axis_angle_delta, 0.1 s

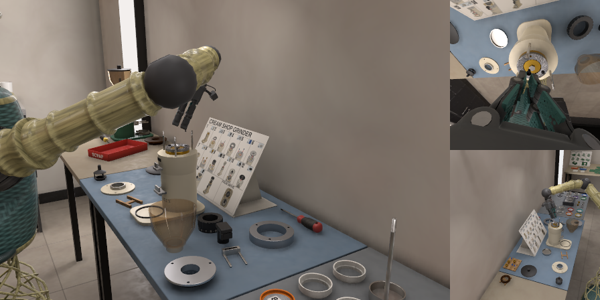R 631 -224 316, -35 23 -91, -56 -83 1, 7. Base. Camera -122 -1368 594, 61 74 -27, 77 -64 -1

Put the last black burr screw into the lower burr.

position: 0.0 0.0 -0.1; gripper: 0.0
base: 0.0 0.0 0.0
